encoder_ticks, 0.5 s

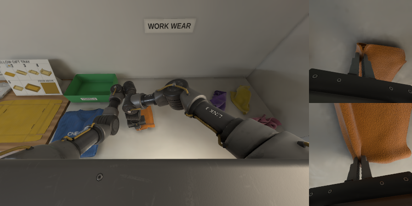R joints 70 -21 -116 64 -66 -10 -15, 395 115 33, 0 0 -100, 23 -97 0, 7. L joints 36 -4 2 56 -67 -94 -99, 579 161 33, 0 0 -100, 24 -97 0, 8. Torso joints 843. Base. Head 0 56. Camera 121 0 747, 56 0 -83, 0 -100 0
2840,1804,731,2781,1299,1936,1874,7,2457,2008,2067,2680,1289,978,927,8,843,0,0,2048,2047,2685

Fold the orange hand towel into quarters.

2840,1804,731,2782,1298,1936,1875,22,2456,2007,2068,2682,1287,977,927,23,843,0,0,2048,2048,2684
